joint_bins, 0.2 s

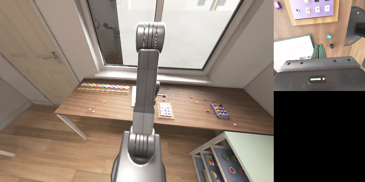R joints 1 38 113 0 29 89, 417 -70 78, 0 0 -100, -100 1 0, 3. Torso joints 434. Base. Camera -87 8 739, 71 7 -70, 10 -100 0

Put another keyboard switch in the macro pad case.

155 131 121 128 132 101 0 128 128 128 128
